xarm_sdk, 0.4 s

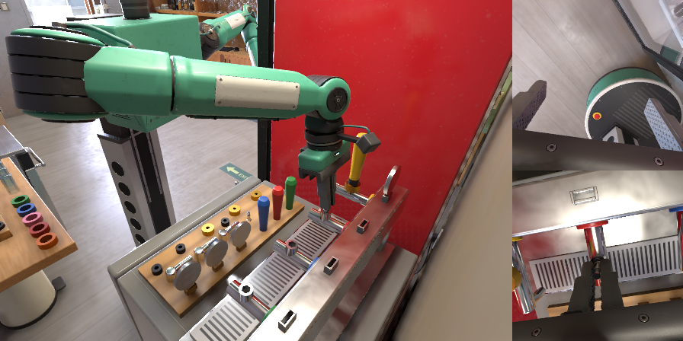R 698 -190 1068, 19 -5 -98, -24 -97 0, 7. L 245 481 832, 1 -1 -100, 48 -88 1, 110. Base. Camera 780 -649 1431, -39 74 -55, 88 47 -1
right.set_servo_cartesian([698.2, -190.3, 1067.8, 179.9, -11.5, -14.2])
right.set_gripper_position(57)
left.set_servo_cartesian([245.2, 481.4, 831.8, 179.4, -0.1, 28.8])
left.set_gripper_position(850)
base.move(0.0, 0.0, 0.0)

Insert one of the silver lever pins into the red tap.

right.set_servo_cartesian([698.7, -190.9, 1064.6, 179.9, -11.5, -14.1])
right.set_gripper_position(204)
left.set_servo_cartesian([245.4, 481.5, 831.7, 179.4, -0.2, 28.8])
base.move(0.1, -0.1, 0.0)
